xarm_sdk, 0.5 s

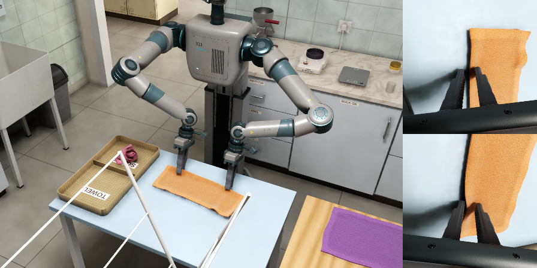R 515 33 829, 34 0 -94, 94 0 34, 22. L 514 277 830, 34 1 -94, 94 1 34, 22. Base. Camera 1766 738 2092, -73 -35 -59, -43 90 0
right.set_servo_cartesian([514.6, 32.8, 829.5, 159.9, 0.0, 89.9])
right.set_gripper_position(149)
left.set_servo_cartesian([513.6, 277.2, 829.8, 160.0, -0.2, 90.5])
left.set_gripper_position(146)
base.move(0.0, 0.0, 0.0)

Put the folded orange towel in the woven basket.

right.set_servo_cartesian([502.3, 33.3, 867.7, 160.0, 0.1, 89.9])
right.set_gripper_position(175)
left.set_servo_cartesian([501.8, 276.9, 868.0, 160.0, -0.1, 90.5])
left.set_gripper_position(173)
base.move(0.0, -0.1, 0.0)
